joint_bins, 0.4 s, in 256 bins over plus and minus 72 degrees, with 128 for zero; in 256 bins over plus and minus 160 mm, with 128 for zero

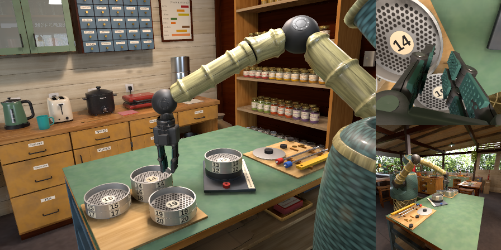R joints 133 1 53 91 -41 -63 107, 689 185 123, 0 1 -100, -70 -71 -1, 24. Torso joints 538. Camera -139 583 529, 83 -49 -27, -52 -85 -6

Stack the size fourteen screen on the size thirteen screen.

127 127 126 129 127 132 129 55 128
